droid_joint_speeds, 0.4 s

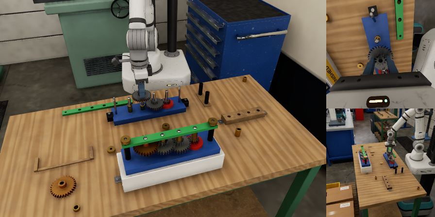R joints 7 3 137 0 40 79, 382 -41 115, 0 0 -100, -100 -7 0, 34. Torso joints 479. Base. Camera 1248 -50 724, -77 9 -63, 12 99 -1

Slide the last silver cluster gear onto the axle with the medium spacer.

[0.00, 0.21, 0.08, 0.00, -0.29, 0.00, 1.00, 0.000, 0.000, 0.000, 0.000]
